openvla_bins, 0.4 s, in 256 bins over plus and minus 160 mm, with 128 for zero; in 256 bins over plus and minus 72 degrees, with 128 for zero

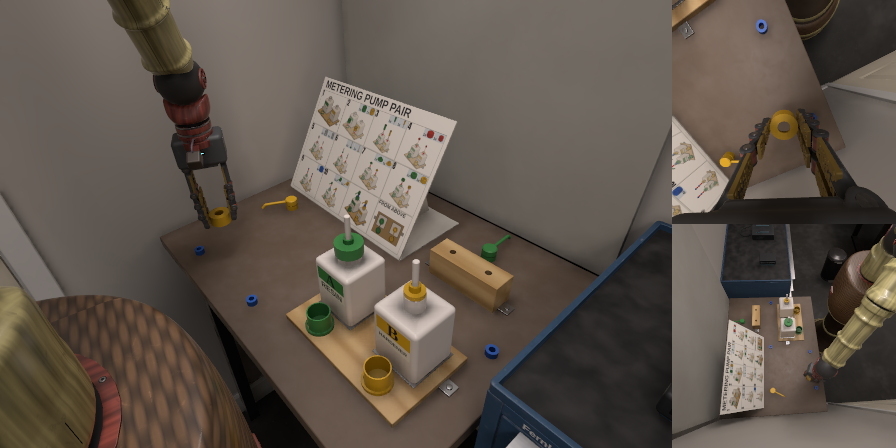R -245 -24 901, 7 80 60, -97 20 -14, 41. Base. Camera 610, -8 -80 -59

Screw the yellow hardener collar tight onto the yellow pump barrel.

167 141 67 125 105 111 72 128 128 128
